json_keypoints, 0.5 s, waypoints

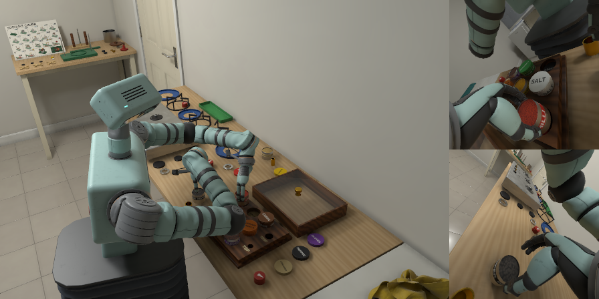R 285 222 78, 0 0 -100, 26 97 0, 64, tips 13 1 105, 20 78 106, 5 77 105. L 438 118 69, 0 0 -100, 38 92 0, 45, tips 13 -9 105, 20 -67 105, 6 -66 106. Base. Camera 117 -1016 969, 19 84 -51, 97 -25 -4
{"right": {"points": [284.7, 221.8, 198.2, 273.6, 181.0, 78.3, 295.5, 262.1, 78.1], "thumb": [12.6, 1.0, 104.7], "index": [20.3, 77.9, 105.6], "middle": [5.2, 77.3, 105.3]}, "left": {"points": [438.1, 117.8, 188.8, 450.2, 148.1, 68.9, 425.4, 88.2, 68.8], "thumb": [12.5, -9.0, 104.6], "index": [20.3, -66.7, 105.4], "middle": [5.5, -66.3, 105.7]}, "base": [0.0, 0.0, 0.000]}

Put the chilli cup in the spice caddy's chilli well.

{"right": {"points": [284.3, 221.9, 198.1, 273.4, 182.0, 78.0, 295.1, 262.4, 78.2], "thumb": [12.8, 1.1, 104.5], "index": [19.6, 77.7, 105.3], "middle": [5.2, 77.4, 105.3]}, "left": {"points": [438.4, 117.5, 178.8, 447.1, 141.4, 58.9, 428.5, 94.8, 58.8], "thumb": [14.2, -29.3, 101.5], "index": [19.2, -56.7, 104.2], "middle": [5.4, -55.1, 103.2]}, "base": [0.0, 0.1, 0.000]}
